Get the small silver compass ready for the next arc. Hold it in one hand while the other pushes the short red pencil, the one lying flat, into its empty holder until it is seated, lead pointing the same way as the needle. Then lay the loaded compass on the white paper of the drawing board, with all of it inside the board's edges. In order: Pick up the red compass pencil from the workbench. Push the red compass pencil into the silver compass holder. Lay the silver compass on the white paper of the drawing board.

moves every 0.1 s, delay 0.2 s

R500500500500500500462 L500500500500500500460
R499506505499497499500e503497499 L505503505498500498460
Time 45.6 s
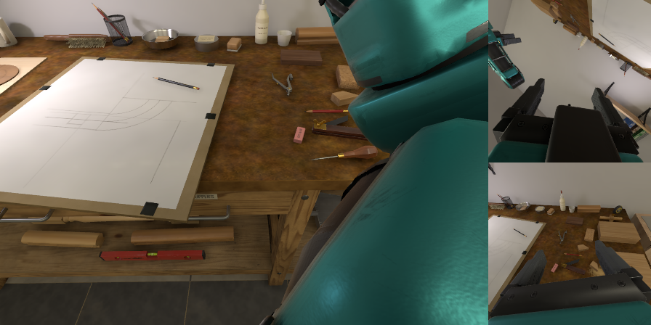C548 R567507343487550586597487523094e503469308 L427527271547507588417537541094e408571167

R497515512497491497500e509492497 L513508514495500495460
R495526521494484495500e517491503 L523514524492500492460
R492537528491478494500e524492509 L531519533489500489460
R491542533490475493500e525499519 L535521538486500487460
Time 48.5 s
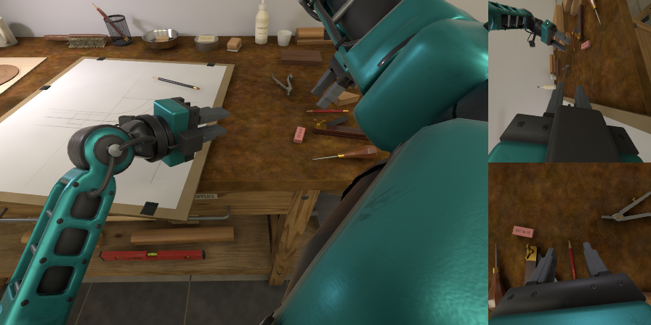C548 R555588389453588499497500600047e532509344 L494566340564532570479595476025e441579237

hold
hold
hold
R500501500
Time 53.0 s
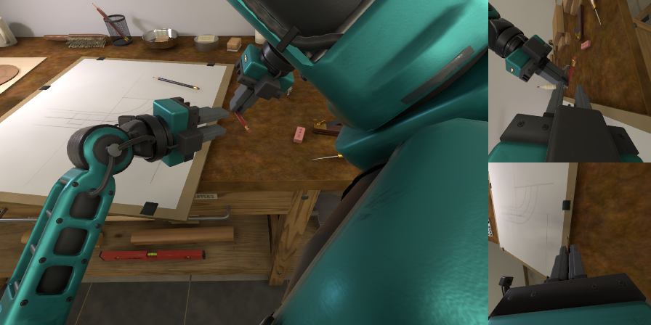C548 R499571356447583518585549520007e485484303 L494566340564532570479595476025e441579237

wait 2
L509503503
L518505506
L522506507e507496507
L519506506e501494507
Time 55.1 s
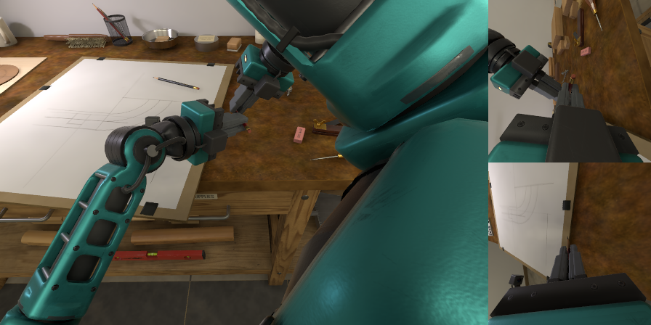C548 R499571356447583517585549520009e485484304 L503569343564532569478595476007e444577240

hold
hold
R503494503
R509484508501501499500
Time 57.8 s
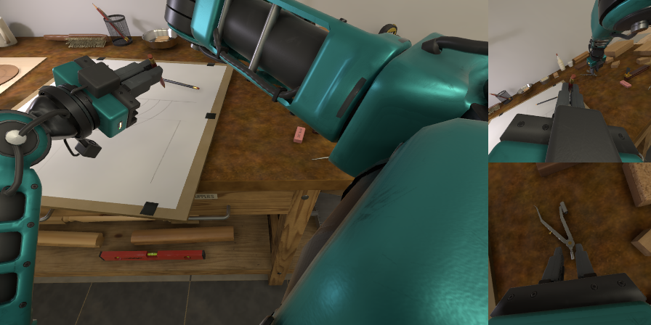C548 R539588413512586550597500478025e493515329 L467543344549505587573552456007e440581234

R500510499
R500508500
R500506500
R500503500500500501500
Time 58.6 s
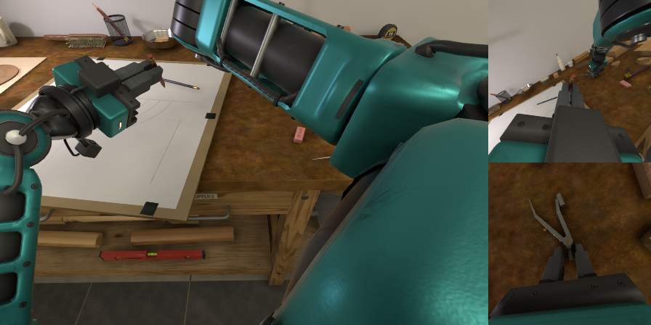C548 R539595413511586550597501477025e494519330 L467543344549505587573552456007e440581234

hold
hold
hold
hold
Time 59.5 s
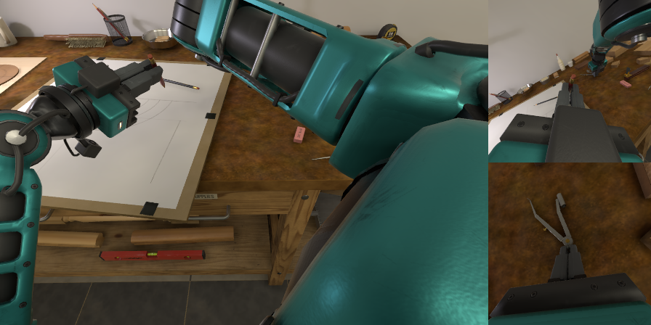C548 R539595412511586550597501478006e494519329 L467543344549505587573552456007e440581234

R480464483493507517500
R473469478490509523500
R469474474488511527500
R468477473488511528500
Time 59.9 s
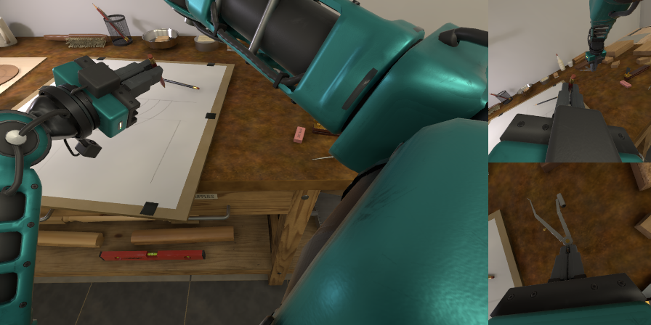C548 R533580408499590543594516470006e493508327 L467543344549505587573552456007e440581234

R467477474488511528500
R466476474488511528500e513469494
R467475474488511528500e514470493
R467475475488511528500e514473492
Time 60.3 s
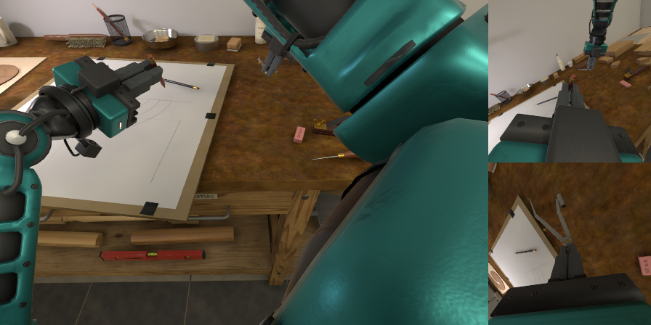C548 R518569396467589530574545450006e497494324 L467543344549505587573552456007e440581234

R467475475488511528500
R467473475488511528500
R468472476488511528500
R469472476488511528500
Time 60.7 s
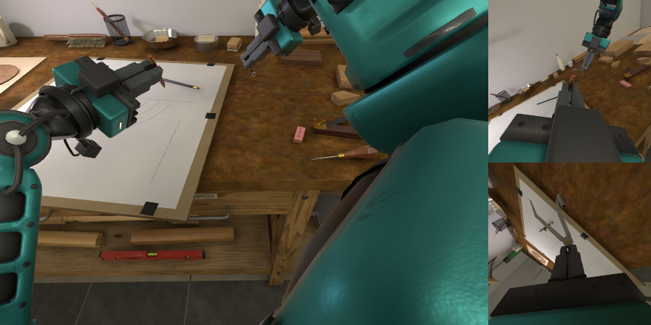C548 R504558385436573524541559430006e502481320 L467543344549505587573552456007e440581234

R470472477488511528500
R470472477488511528500
R471473477489510528500 L501499501
R473479475490509525500 L508497509e499493508
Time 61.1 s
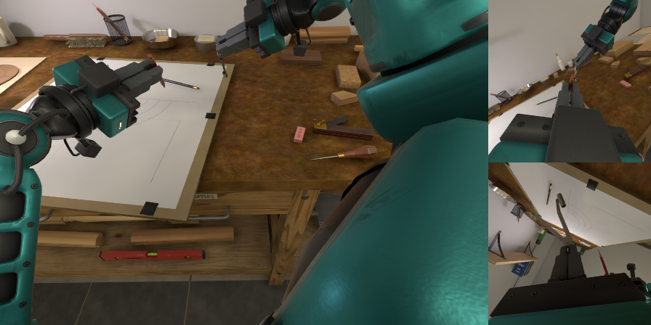C548 R490545375415545527502554416006e507472315 L467543344549505587573552456007e440581234

R475486474491508520500e501492490 L515495518e495486514
R483497479495504511500e488501492 L518494522499500501500e496482518
R491505484499501504500e487506497 L516494520e495482517
R497506492 L510496512e495488510
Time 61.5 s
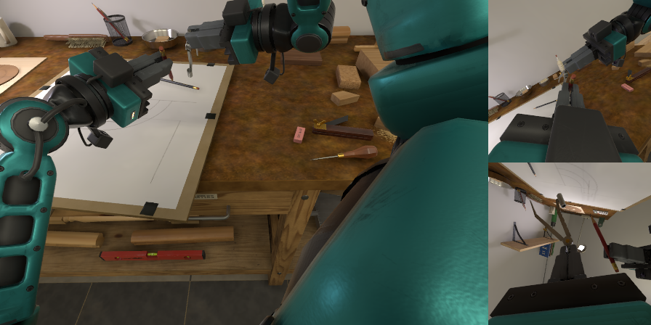C548 R478537364408518535474537411006e510466310 L471541349549505587573552455007e439578238

hold
hold
L500500500
hold
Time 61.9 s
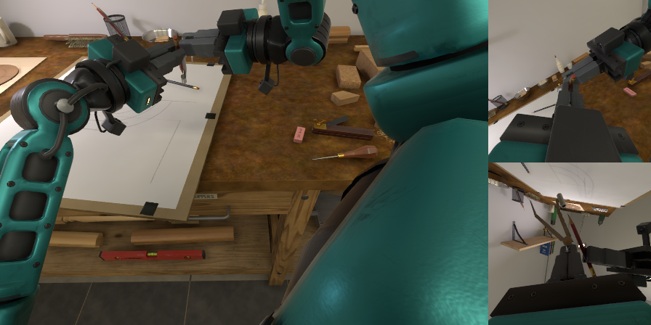C548 R477539361408517535473537411006e507467309 L475540353549506587573552455007e438572242

R500500500
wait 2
L499502503
L498503505499500500500e493494502
L498506506e491493502
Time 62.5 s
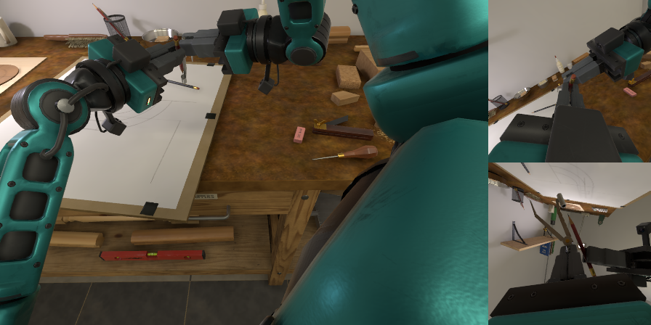C548 R477539361408517535473537411006e507467309 L475540354549506587573552455007e438572242

L497509507e493495501
L497510508
L497512509
L498513510
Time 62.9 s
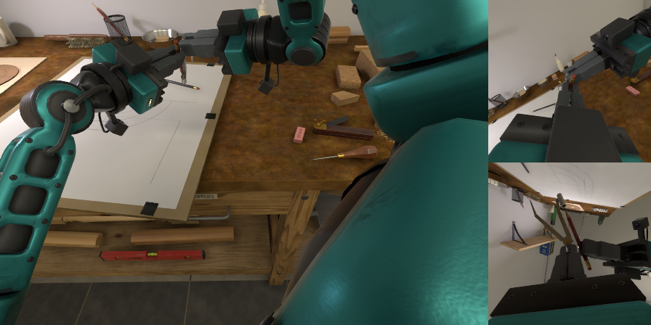C548 R477539361408517535473537411006e507467309 L474543357549507587573552455007e435570243

L497514511
L497515512
L496515512
L497514511
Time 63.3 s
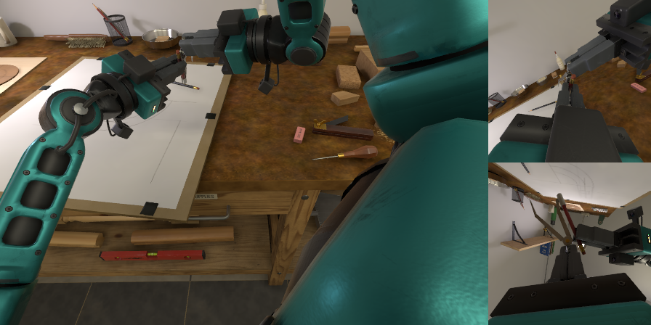C548 R477539361408517535473537411006e507467309 L473549361549507587573551455007e436569244

L497513510e501494505
L498511509e499493505
L497509507e500495504
L497509506e502497503
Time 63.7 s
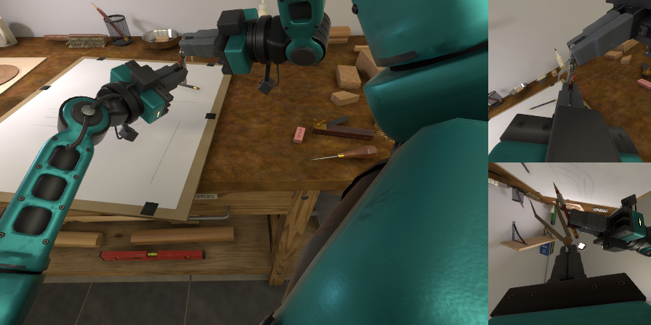C548 R477539361408517535473537411006e507467309 L472555366549507587573552455006e438567247

L497510506
L496510505
L496511504
L496510504
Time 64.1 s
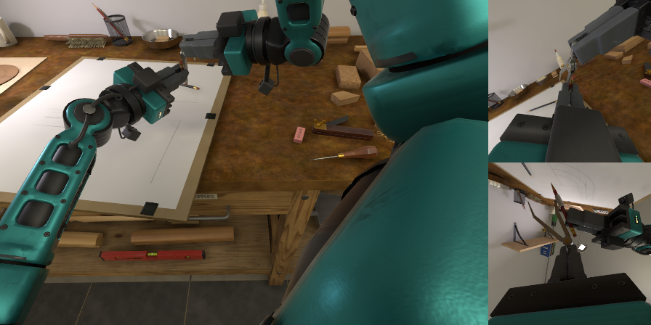C548 R477540361409518536472537411006e507467309 L472556368550505586573552455006e439566248

hold
hold
hold
L497505500
L498502497
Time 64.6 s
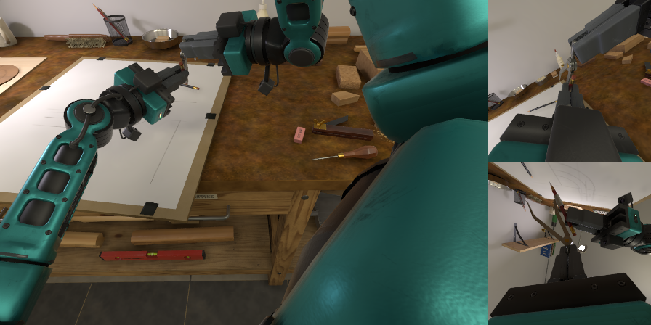C548 R477541361409519536472537411006e506468309 L472556368550504586572552455006e439566248

L499499496
L500497496
L501497497
hold
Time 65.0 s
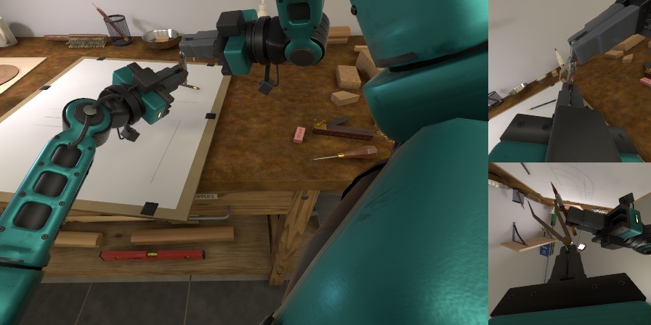C548 R477540361408518535473537411006e507467309 L471556367549506587573552455006e437566248

hold
hold
hold
L500499499501501499516
hold
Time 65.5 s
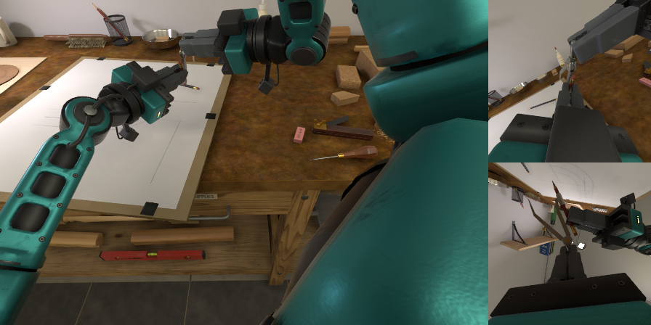C548 R477539361408517535473537411006e507467309 L472555367549508587573552455006e436566247

L500499499500500500500
hold
hold
hold
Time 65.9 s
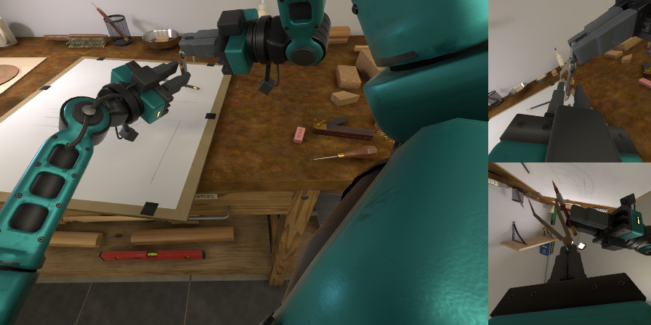C548 R477539361408517535473537411006e507467309 L472555366549507587573552455022e436566247

R500498503501499499500 L498500496
R501497508503498499500 L493500487
R498500511509493496500 L487501474
R491509512517487491500 L483501461
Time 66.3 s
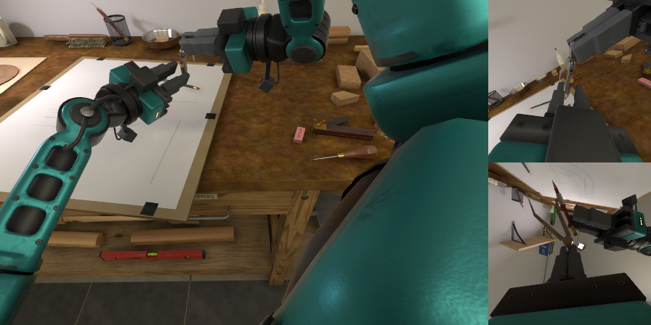C548 R477539362408517534474538411006e507467309 L471555365549507587573552455022e436566246

R487516513523483487500 L485501451
R486518513525482486500 L489501445
R487517512525481487500 L493500450
R487517513525481487500 L496499463
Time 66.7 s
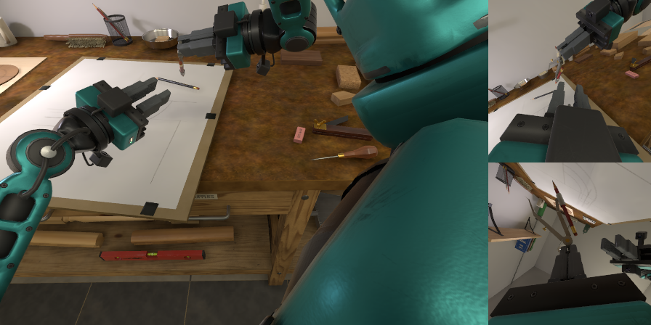C548 R473544367405524519500563423006e503473313 L464555346549507587573552455022e426574233

R488518514525482487500 L498500478
R488519514525482487500 L499500491
R488519514525482487500
R488518515525481487500
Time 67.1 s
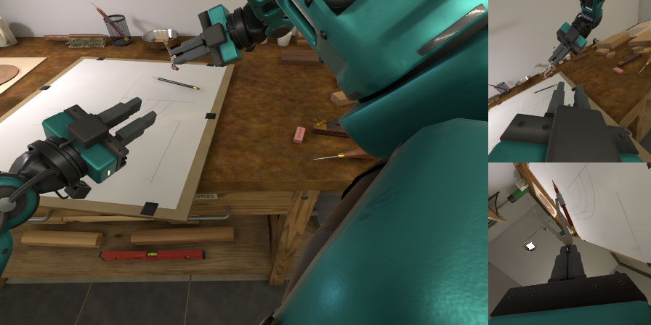C548 R467552373408540504534584457006e496484317 L462556332549507587573552455022e421581219

R489518515525481486500
R489518515525482487500
R489518515525482487500
R489518516525482487500
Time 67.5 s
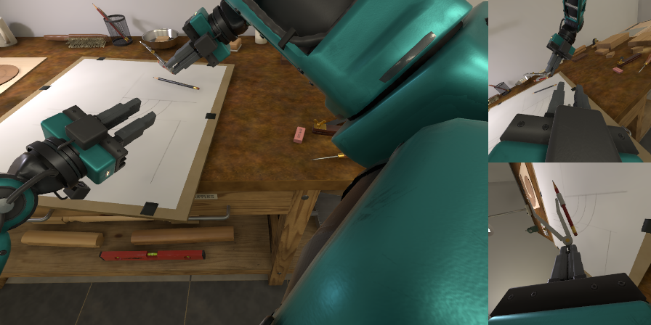C548 R462560380419559496558581504006e490493318 L462555332549507587573552455022e421581218

R489517517525482487500
R489517518525482487500
R490517518525481487500
R490517518525481487500
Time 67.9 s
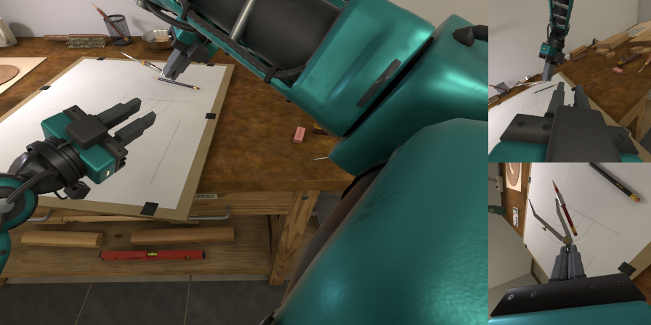C548 R457568387434575501565557550006e486502318 L462555332549507587573552455022e421581218

R489517518525482487500
R489518518525482487500
R491523515520485490500
R495532509512491494500
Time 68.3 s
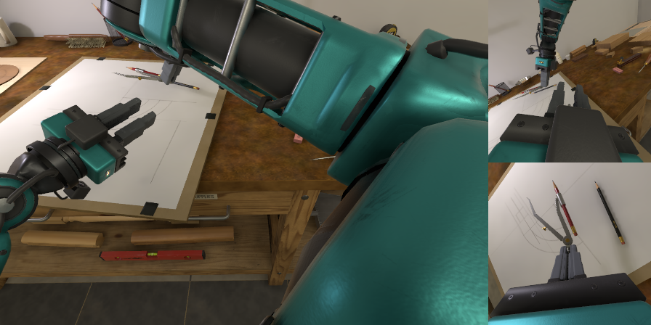C548 R452576395449585514553519583006e482511316 L462555332549507587573552455022e421581218

R498533505506496497500
R499525502
R500513500
R501504500
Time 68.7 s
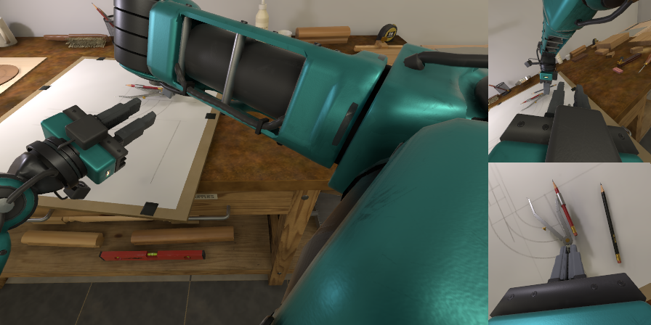C548 R450589399454586522543500590006e481520316 L462555332549507587573552455022e421581218

hold
R500500500
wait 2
R500500500
R500502500
R500505500
